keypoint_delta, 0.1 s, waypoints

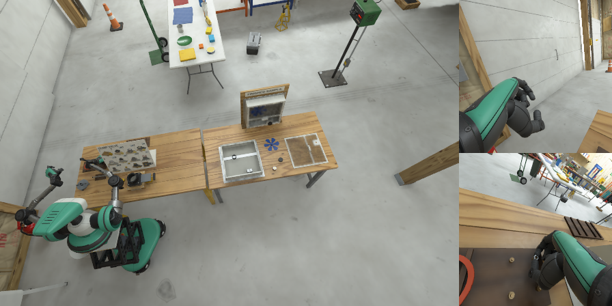R -1328 1748 825, -16 99 6, 35 0 94, 0, tips 18 35 106, 19 55 107, 7 44 70, -10 40 62, -21 40 55. L -1597 1556 678, -27 73 63, 81 53 -26, 13, tips 17 -27 106, 17 -67 108, 7 -44 74, -10 -40 66, -21 -39 60. Base. Camera 1757, -6 89 45, 100 7 0

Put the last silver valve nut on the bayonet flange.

R500496500496499494499499503t501505498i501495497m500500496r500500496l500500497 L501492500503501498495497501t500500501i499500500m500500500r500500500l500500500 B500500500
